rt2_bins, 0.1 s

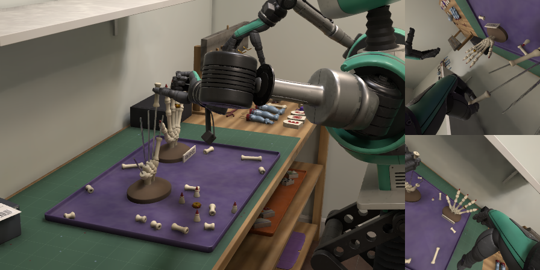R 461 -300 299, 0 0 -100, 100 0 0, 96, tips 15 -12 123, 21 106 124, 4 106 125, -13 107 122, -28 104 102. L 599 -5 270, 100 0 2, -1 99 13, 0, tips 15 -35 124, 16 -56 125, 6 -45 63, -10 -43 56, -22 -42 51. Base. Camera -6 1385 644, 31 -90 -31, -94 -34 3

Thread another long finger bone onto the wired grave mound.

0 128 128 128 128 128 128 0 128 128 128 128 128 128 128 128 128 128 128 128 128 128 128 128 130 120 128 128 128 255 128 128 128 128 128 128 128 128 128 128 128 128 128 128 128 128 128 128
